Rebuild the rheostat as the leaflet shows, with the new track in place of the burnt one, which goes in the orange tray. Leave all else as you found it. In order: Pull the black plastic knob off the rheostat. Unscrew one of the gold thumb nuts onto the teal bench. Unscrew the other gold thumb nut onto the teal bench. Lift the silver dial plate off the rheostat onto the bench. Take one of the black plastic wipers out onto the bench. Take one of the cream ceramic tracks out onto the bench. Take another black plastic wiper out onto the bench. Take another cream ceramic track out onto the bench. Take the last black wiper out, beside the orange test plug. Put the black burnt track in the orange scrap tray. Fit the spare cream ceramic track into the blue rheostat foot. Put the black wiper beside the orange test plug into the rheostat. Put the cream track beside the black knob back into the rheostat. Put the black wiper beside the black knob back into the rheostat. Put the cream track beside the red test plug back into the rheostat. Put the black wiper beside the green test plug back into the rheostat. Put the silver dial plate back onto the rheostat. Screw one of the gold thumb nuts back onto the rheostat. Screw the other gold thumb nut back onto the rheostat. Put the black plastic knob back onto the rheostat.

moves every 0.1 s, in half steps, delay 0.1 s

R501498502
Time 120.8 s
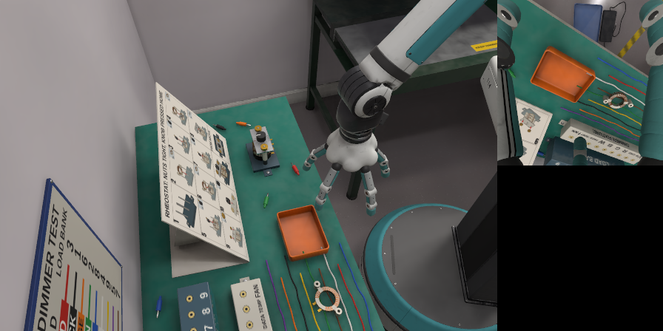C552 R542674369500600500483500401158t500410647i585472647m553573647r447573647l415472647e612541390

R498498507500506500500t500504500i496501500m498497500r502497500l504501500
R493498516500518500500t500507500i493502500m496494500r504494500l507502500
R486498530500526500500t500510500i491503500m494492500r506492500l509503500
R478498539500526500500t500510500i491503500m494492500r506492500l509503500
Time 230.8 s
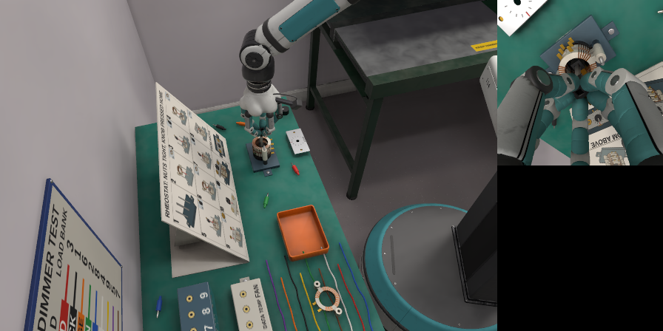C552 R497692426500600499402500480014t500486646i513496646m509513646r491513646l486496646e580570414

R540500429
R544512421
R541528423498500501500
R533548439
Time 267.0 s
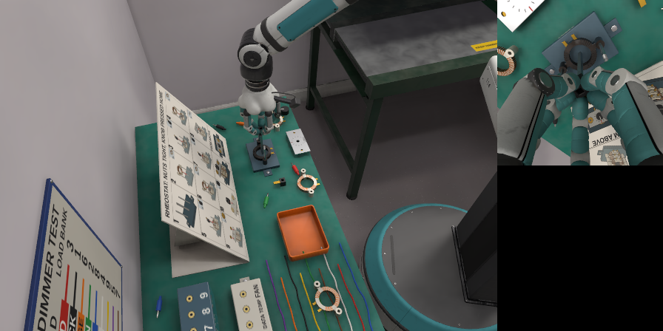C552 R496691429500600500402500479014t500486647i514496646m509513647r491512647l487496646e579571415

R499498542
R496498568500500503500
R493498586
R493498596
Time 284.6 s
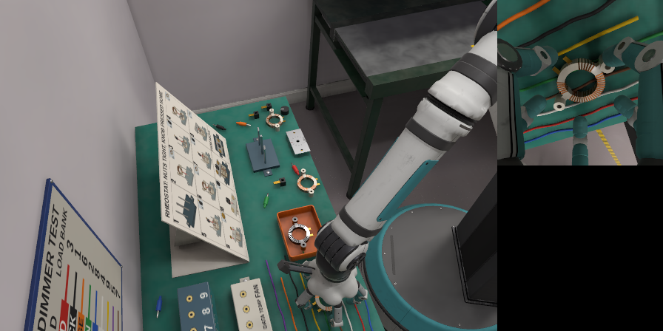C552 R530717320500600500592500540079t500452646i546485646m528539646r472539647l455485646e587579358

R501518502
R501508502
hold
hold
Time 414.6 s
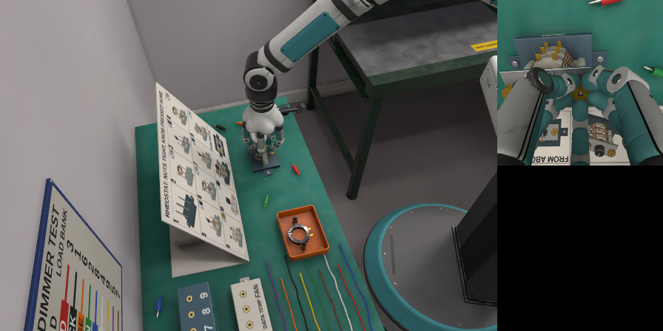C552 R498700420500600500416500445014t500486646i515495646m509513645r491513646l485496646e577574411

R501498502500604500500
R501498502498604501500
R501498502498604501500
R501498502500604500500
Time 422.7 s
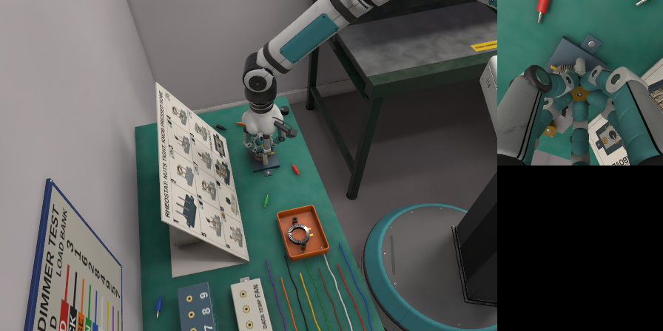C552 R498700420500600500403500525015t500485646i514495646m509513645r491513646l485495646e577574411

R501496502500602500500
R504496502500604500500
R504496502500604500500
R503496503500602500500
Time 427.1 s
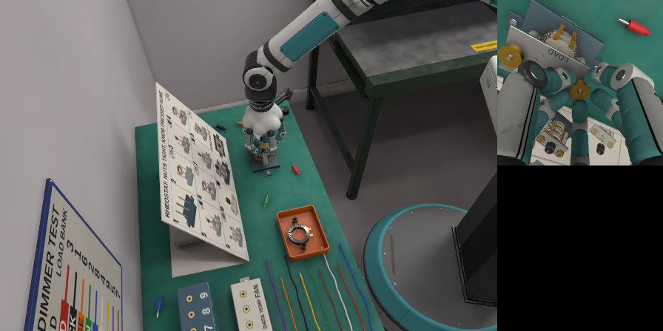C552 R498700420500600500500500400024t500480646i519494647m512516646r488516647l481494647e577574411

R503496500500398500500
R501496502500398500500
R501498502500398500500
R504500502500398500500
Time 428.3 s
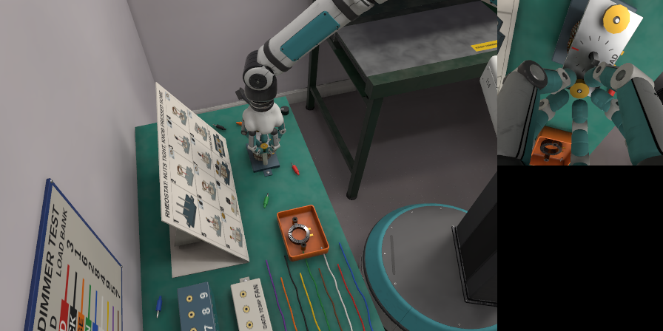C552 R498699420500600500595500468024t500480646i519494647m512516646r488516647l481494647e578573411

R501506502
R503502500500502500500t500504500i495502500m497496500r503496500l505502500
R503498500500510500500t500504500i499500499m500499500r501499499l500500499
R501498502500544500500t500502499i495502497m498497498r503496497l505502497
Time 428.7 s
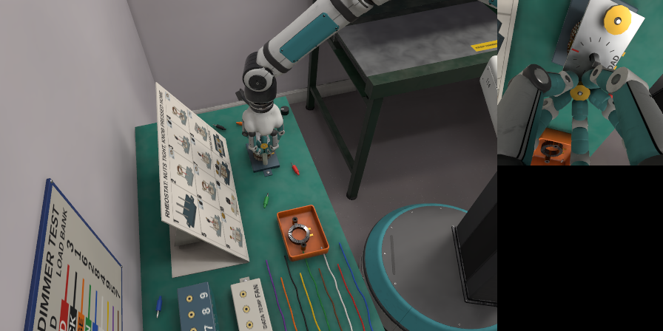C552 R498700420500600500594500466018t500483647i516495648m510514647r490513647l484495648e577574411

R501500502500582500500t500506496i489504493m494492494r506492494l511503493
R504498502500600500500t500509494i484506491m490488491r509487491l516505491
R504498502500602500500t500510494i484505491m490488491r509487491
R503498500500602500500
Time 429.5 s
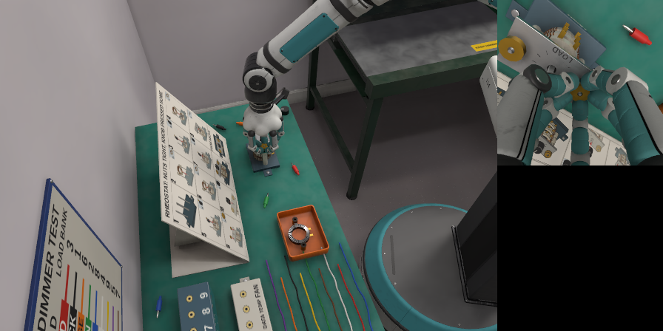C552 R498701420500600500474500403015t500485646i514495646m510512646r491512646l485495646e577574411

R501496502500602500500
R501496502500602500500
R501496502500602500500
R503496500500602500500
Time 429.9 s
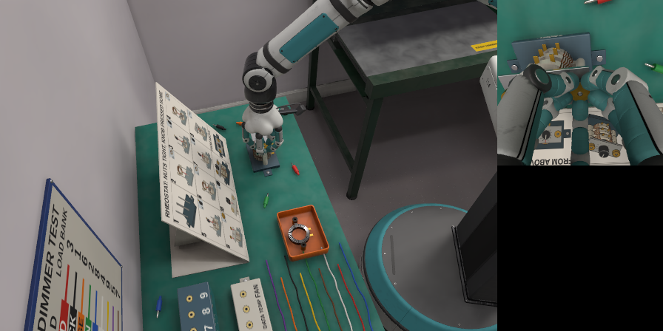C552 R498700420500600500419500441015t500485646i515495646m510512646r491512646l485496646e577574411

R503498500500604500500m489490492r507487492
R501498502498604501500
R503496503498602501500
R503496503500602500500
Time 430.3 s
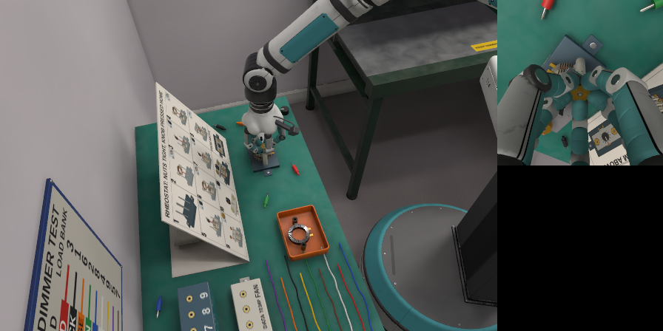C552 R498701420500600500403500525015t500485646i514496646m509513646r491512646l485494646e577574411

R501496502500604500500l514507492
R503496500500604500500
R504498502500602500500
R503498503500602500500
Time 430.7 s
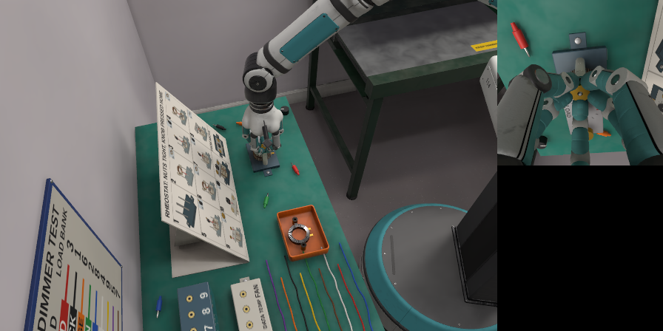C552 R498701420500600500441500580015t500485646i514495646m509513646r491512646l485495646e577574410

R503496503500602500500
R504496502498602501500
R503496500498604501500
R503496500500604500500
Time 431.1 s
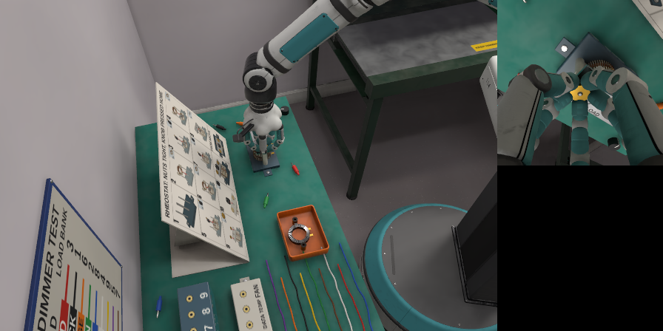C552 R498701420500600500514500599015t500485646i514495646m509513646r491512646l485495646e577574411

R504496502500602500500
R504498502500602500500m487492492
R501496502500604500500
R503496500500604500500
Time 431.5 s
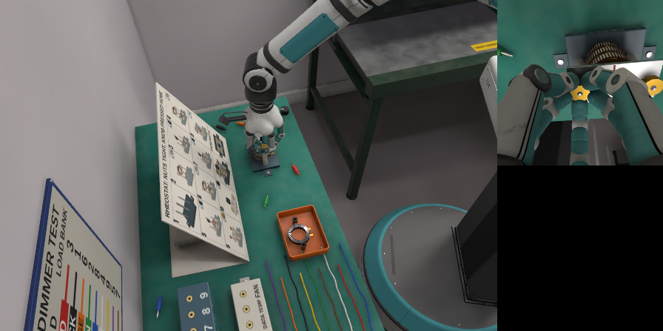C552 R498701420500600500585500552015t500485646i514496646m509513646r490512646l485495647e577574411

R503496500500596500500
R503496500500558500500
R503496500500520500500
hold
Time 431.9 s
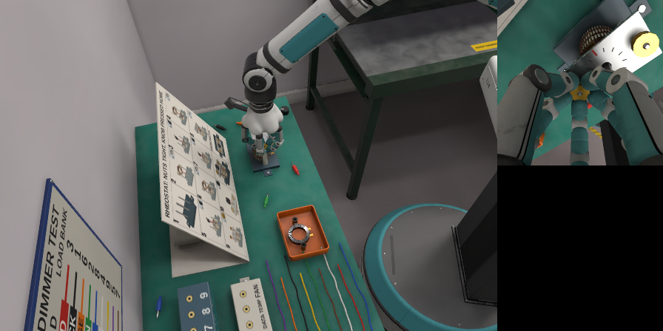C552 R498701420500600500600500509015t500485646i514496646m509513646r490512646l484496647e577574411

hold
R503494500t500507496i489503493m492492494r507491494l512504493
R503490500500492500500t500502499i496501498m497497498r502497498l504501498
R503490500500456500500t500499500i501500500m500501500r499500500l499501500
R501490502498418501500m500501500r499501500l499501500
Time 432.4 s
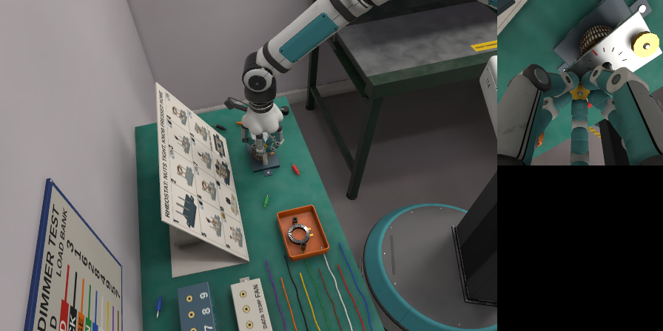C552 R498700420501600500599499516016t500484646i516496647m510513646r490512646l484494647e577574411

R503492503498400501500t500499500l499501500
R504498502500398500500i500499500m501501500l499500500
R503502500500398500500t500498500i501499500r500502500l497499500
R501500502500398500500t500498500r499502500
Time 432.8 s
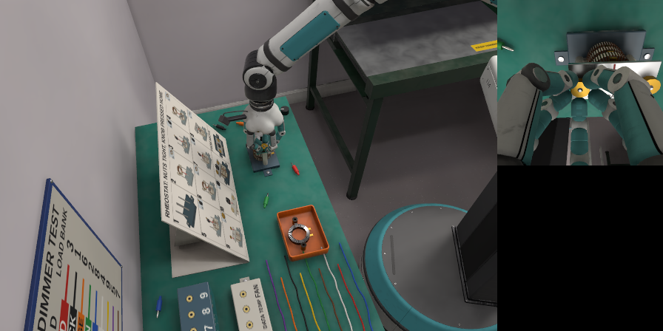C552 R498699420500600500554500584019t500482646i517495647m510515646r489513646l483495647e577573410

R501498502500396500500t500499500i501499500
R503498500500396500500
R504498502498398501500i502499500m501501500r499501500
R503498503498398501500t500499500
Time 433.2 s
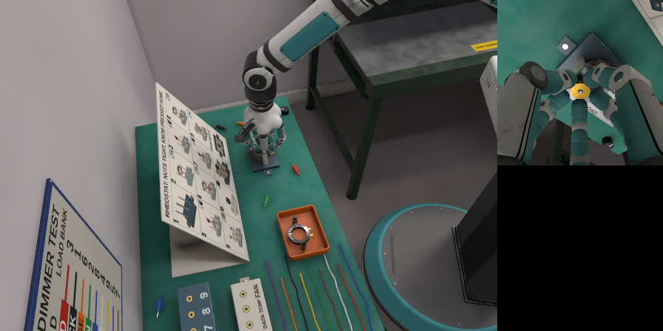C552 R498700420500600500488500599021t500481646i518494647m510515647r488515646l481494647e577573410

R501498502500398500500r500501500
R501498502500398500500l500499500
R501498502500398500500r500501500
R503498503500398500500m501500500
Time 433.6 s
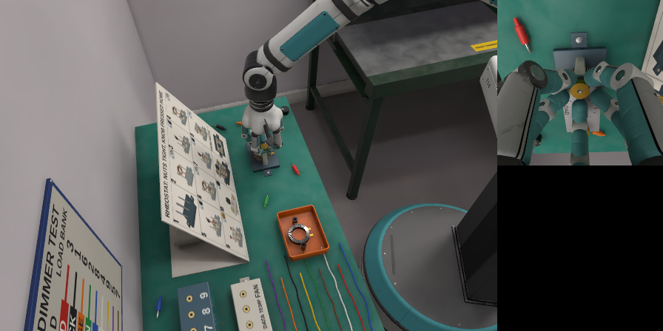C552 R498699420500600500422500563023t500480646i519494647m511516647r488516646l481494647e578573411

R503498500500396500500
R503498500500396500500
R501498502500398500500
R501498502500398500500t500499501
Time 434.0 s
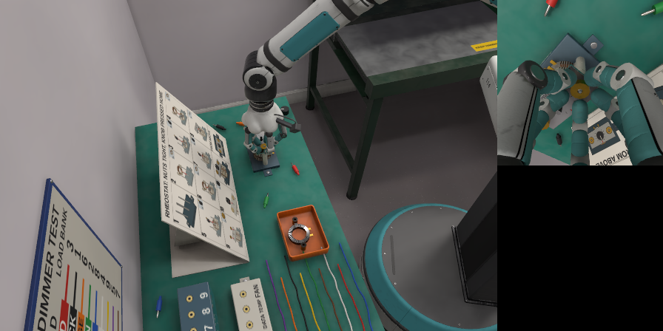C552 R498699420500600500401500489024t500480646i519494647m512516647r488516646l481494647e578573411

R504498502500398500500
R503498500500398500500
R501498502500396500500
R501498502500396500500
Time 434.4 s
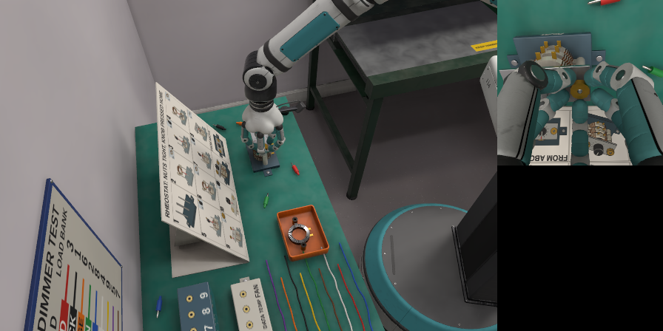C552 R498700420500600500437500423025t500479647i519494647m512516647r488516646l481493647e577573410

R503498503500398500500
R504498502500398500500
R503498500498398501500
R501496502498398501500
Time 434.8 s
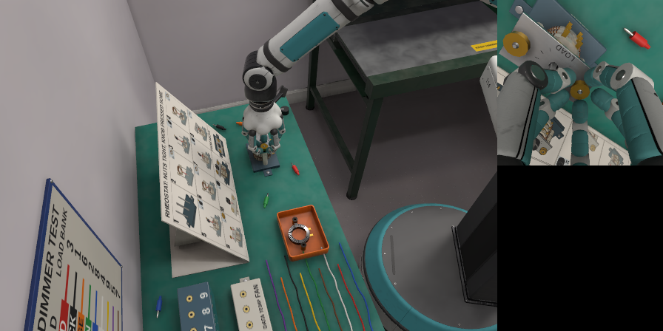C552 R498700420500600500510500400025t500479647i519494647m512516647r488516646l481494647e577573411

R501498502500398500500
R501498502500396500500
R503498500500396500500
R504498502500406500500
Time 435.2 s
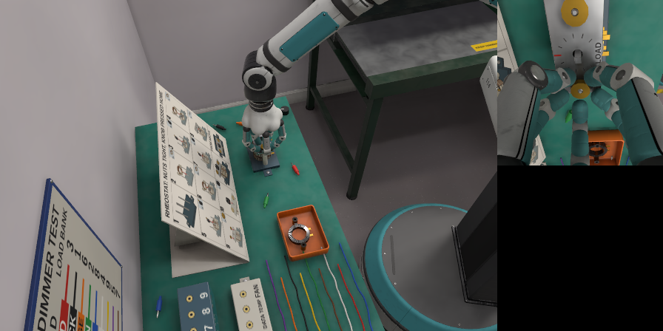C552 R498700420500600500577500436025t500479647i519494647m512516647r488516646l481494647e577574411

R504498502500442500500
R501498502498480501500
hold
R501498502500500500500
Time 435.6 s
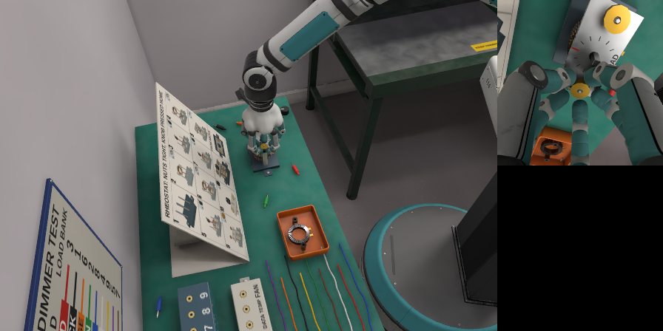C552 R498700420500600500595500467025t500479647i519494647m512516647r488516646l481494647e577574411

hold
Rt500503500i497501500m499499500r501499500l502501500
R504502502t500506500i494502500m497496500r503496500l505502500
R504504502
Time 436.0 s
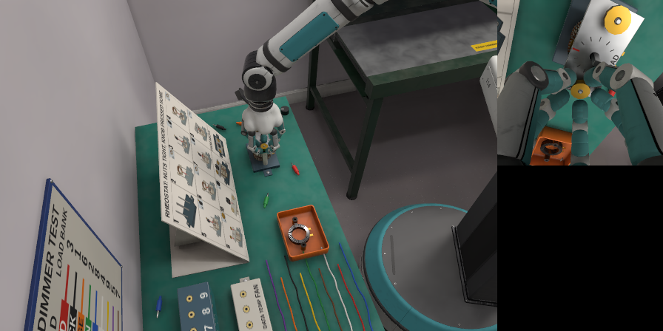C552 R498700420500600500595500468023t500481647i518494647m512516647r488516646l482494647e577574411

R501504502500502500500t500506499i494502499m497496500r503496500l506502499
R503500500500510500500t500500499i499500499m497496500r501500500l501500499
R503500500500544500500t500504498i493502497m497496497r503495497l506501497
R503500500500582500500t500508496i488504493m493491494r507490494l511503494
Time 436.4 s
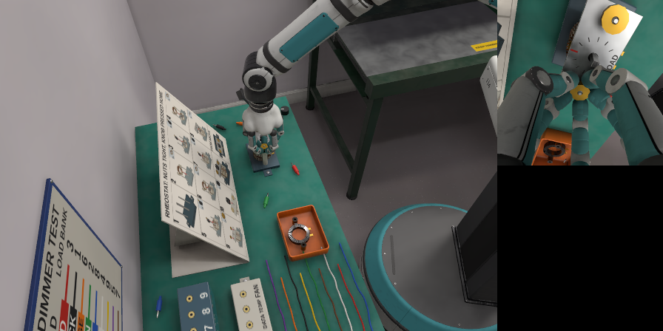C552 R498700420500600500592500460017t500483647i516495648m510513648r490514647l484495647e577574411

R501500502500600500500t500513494i483506490m490488490r509487491l517505491
R503500500500602500500i483507490r509487491
R503498500500602500500t500511494l516503491
R503498500500604500500l516502491
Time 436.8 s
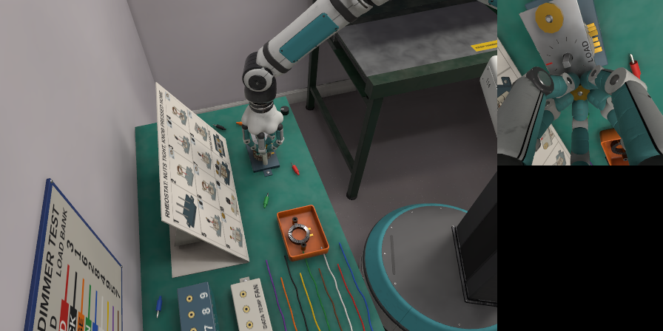C552 R498700420500600500541500409014t500485647i514494647m509512646r491513646l485497647e577574411

R503498500500604500500i484507490
R503498500500602500500
R501498502500602500500
R501498502500602500500
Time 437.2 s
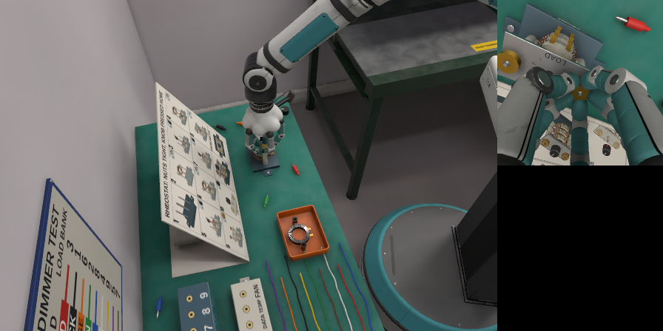C552 R498700420500600500456500410014t500485647i514494647m509512646r490513646l485496647e577574411

R501498502500602500500i485508491m490488491l517501491
R501498502500604500500
R501498502500604500500
R501498502500602500500
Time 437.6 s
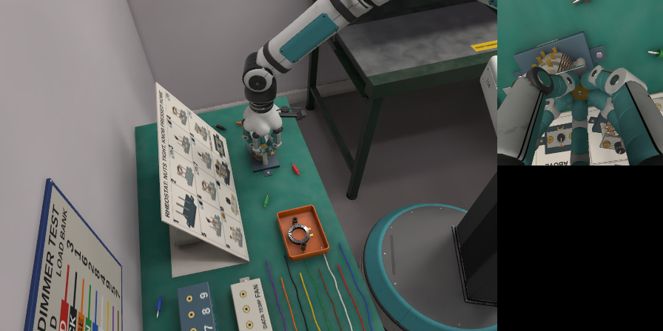C552 R498700420501600500409501458015t500485647i515495647m509512646r490513646l485496647e577574411

R501498502498602501500
R501498502500602503500
R501498502500604500500
R501498502500604500500
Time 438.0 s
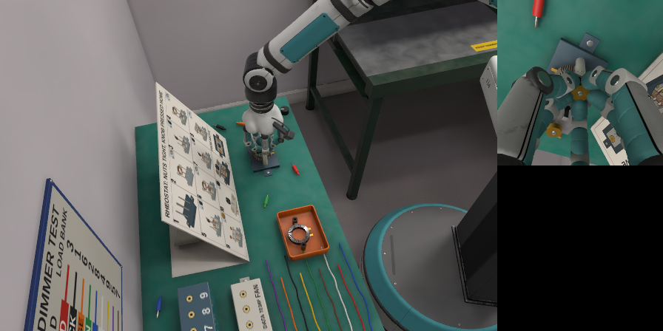C552 R498701420500600500410500543015t500485647i515495647m509512646r490512646l485496647e577574411

R503498503500602500500
R503498503500602500500i485511490
R501500502500604500500i486515489l517501490
R501498502501604502500i487519489
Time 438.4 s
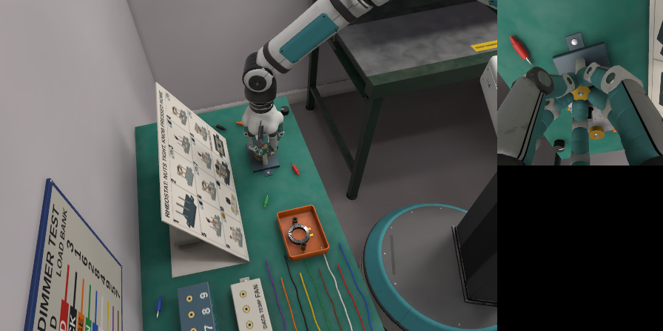C552 R498701420501600500457500590015t500486647i512488647m510512647r491513646l486496647e577574411

R501498502501604502500r509487491l516499491
R500498503500604500500
R501498504500602500500i486508491m488488491
R504498505500602500500
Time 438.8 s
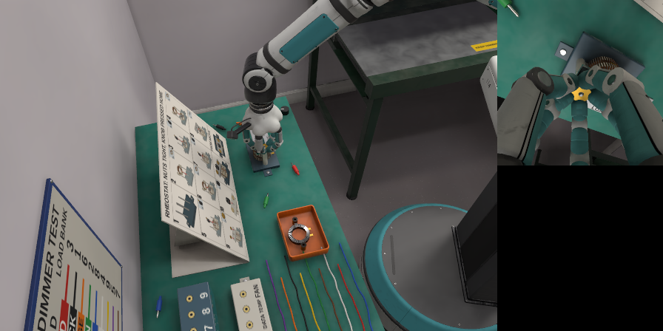C552 R498700420500600500542500591015t500486646i512493646m510512646r489512646l486495646e577574410

R503498503500604500500i484504490m489488490r511489491l516501491
R503498503500604500500
R504498502500602500500
R504498502500596500500
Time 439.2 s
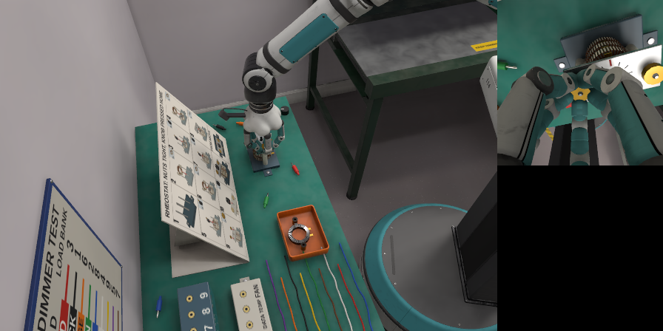C552 R498701420500600500590500544014t500486647i511490646m510512646r490512646l485496646e577574411

R504498502500560500500
hold
R504498502500504500500i485506490m488489491r510490492
R504498502500500500500
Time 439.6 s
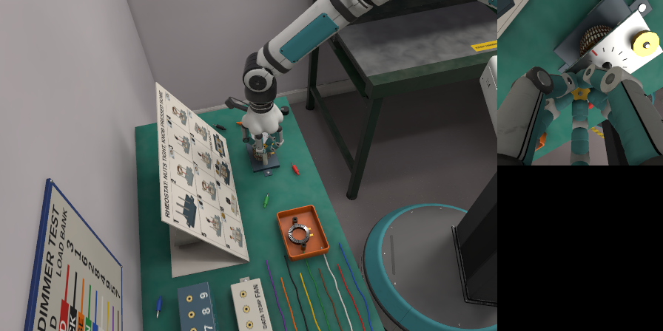C552 R498701420500600500600500509014t500485647i511490646m510512646r491512646l486496646e577574411

Rt500508496i488504493m491492493r508492494l512501494
R504494502t500503499i496502498m497497498r503497498l504500498
R504490502500490500500t500499500i501500500m501500500r499500500l499500500
R503490503500454500500m500501500
R501492502500416500500t500500499i501501500m500501500r500501500
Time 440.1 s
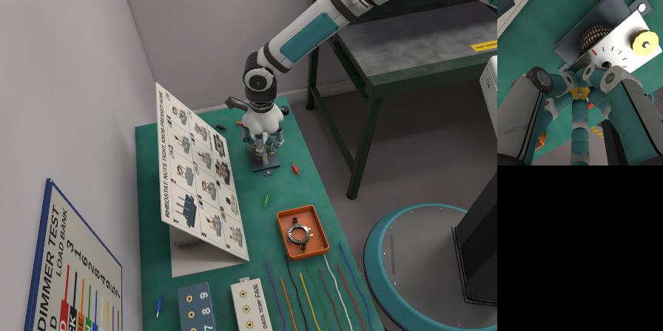C552 R498700420500600500599500511016t500484648i512489647m510512646r490513646l484495647e577573411

R503496500500400500500t500500499m501501499r500501499l500500499
R503500500500398500500t500498499i503499499m502502499r499503499l497499499
R501500502500398500500t500497500m503503500l496499500
R501498502500398500500t500497500m502502500r499501500
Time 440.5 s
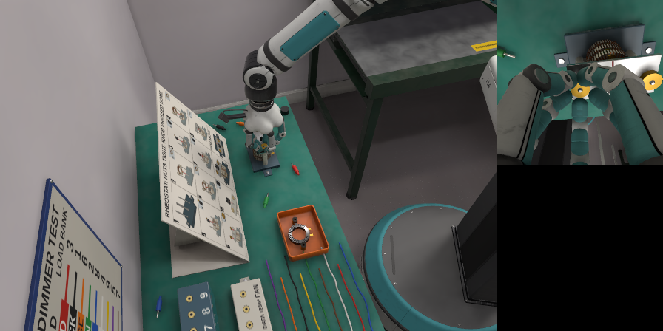C552 R498699420500600500569500572019t500483647i514489647m511514646r489514646l483495646e578573411

R503498500500396500500i504502501m500501501r500501501l499499500
R504498502500396500500m500501501r500500501
R503498503500398500500i503503501
R501498502500398500500i502503500
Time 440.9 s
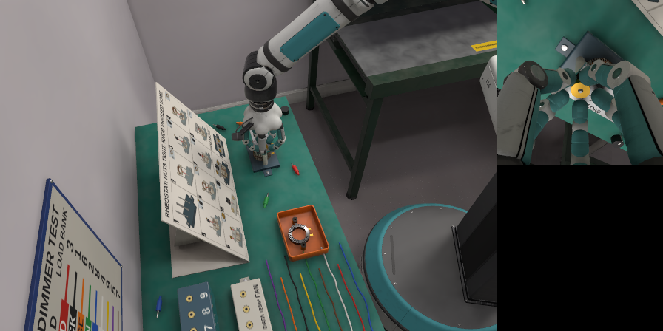C552 R498700420500600500498500600024t500480647i517490646m512516646r488516646l481494646e578573410

R501498502500398500500
R503498500500398500500r500501500
R503498500500398500500
R501498502500396500500
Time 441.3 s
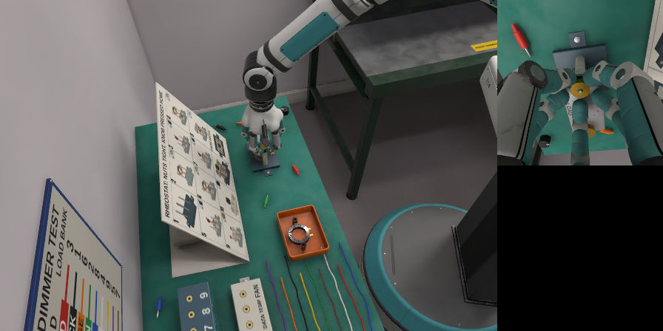C552 R498700420500600500429500570024t500480647i519493646m512516647r488516646l481494646e578573410

R501498502499396498500
R503498503499398498500
R503498503498398501500
R503498500498398501500
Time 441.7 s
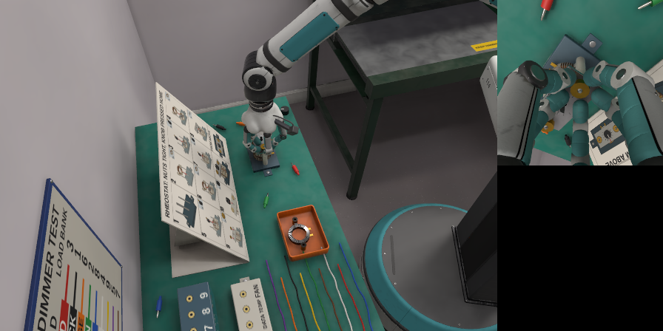C552 R498700420501600500400501499025t500480647i519493646m512516647r488517647l481494646e577574411

R503496500500398500500i500501500
R501498502500398500500
R501498502500398500500l499500501
R503498500500396500500
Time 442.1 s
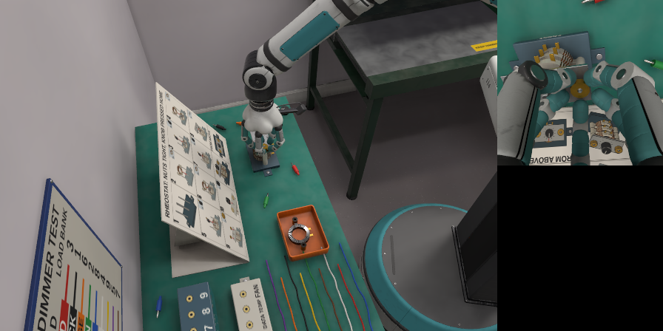C552 R498699420500600500429500429025t500480647i519494646m512516647r488517647l481494646e577573411

R503498500501396502500
R503498503500398500500
R501498502500398500500
R501498502498398501500
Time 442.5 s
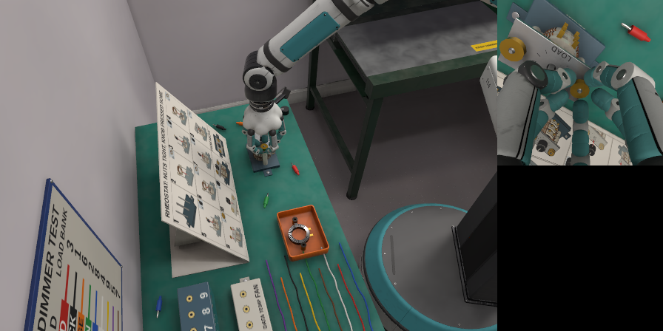C552 R498699420500600500500500400025t500480647i519494646m512516647r488517647l480493647e577573411

R503498500500398500500
R504498502500398500500
R503498500500396500500
R501498502498404501500
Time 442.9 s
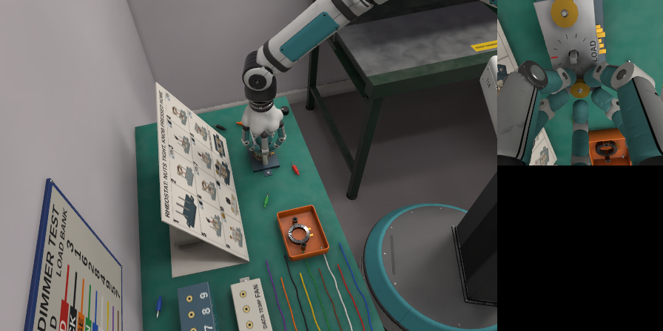C552 R498700420500600500570500429025t500480647i519494646m512516647r488517647l480493647e577574410

R501498502498440501500
hold
hold
hold
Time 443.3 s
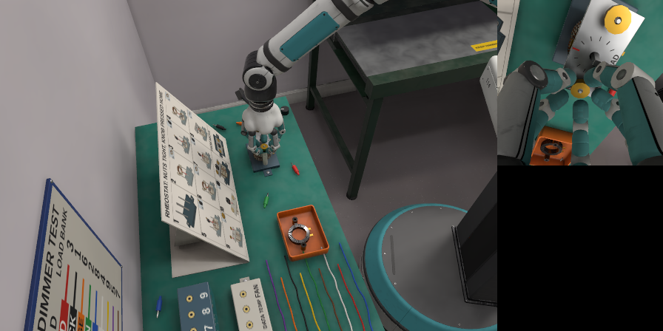C552 R498700420500600500595500468025t500480647i519494646m512516647r488517647l480493647e577573411

R503500503t500504500i497501500m498497500r502497500l504501500
R503504503t500505500i496501500m497496500r502496500l505502500
R503504500500502500500t500505500i496501500m496496500r503496500l506502500
R503500500500510500500t500501500i496501500m496496500r503496500l506502499
R503500500500544500500t500500499i496501500m499499499r500499499l501500499
